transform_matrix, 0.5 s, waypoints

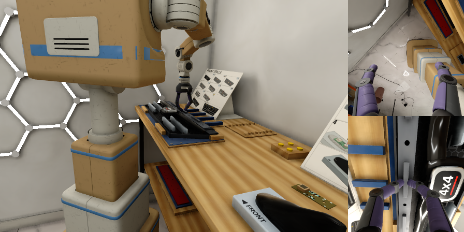R 469 -160 57, 1 -1 -100, -63 78 -1, 6, tips 0 -12 145, 0 10 146. L 255 258 171, 0 0 -100, 0 -100 0, 126, tips 0 75 146, 0 -74 147. Base. Camera -586 -478 328, 91 32 -27, 34 -94 3
right matrix: -0.779 -0.627 0.005 0.469 -0.627 0.779 -0.010 -0.160 0.002 -0.011 -1.000 0.057; gripper: 0.006; thumb: 0.000 -0.012 0.145; index: 0.000 0.010 0.146
left matrix: 1.000 0.000 -0.002 0.255 0.000 -1.000 0.000 0.258 -0.002 0.000 -1.000 0.171; gripper: 0.126; thumb: 0.000 0.075 0.146; index: 0.000 -0.074 0.147
base: 0.000 0.000 0.000

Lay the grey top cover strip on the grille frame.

right matrix: -0.779 -0.627 0.006 0.470 -0.627 0.779 -0.001 -0.162 -0.004 -0.004 -1.000 0.053; gripper: 0.000; thumb: 0.000 0.009 0.135; index: 0.000 -0.022 0.126
left matrix: 1.000 0.000 -0.001 0.255 0.000 -1.000 0.001 0.258 -0.001 -0.001 -1.000 0.171
base: 0.000 0.000 0.001
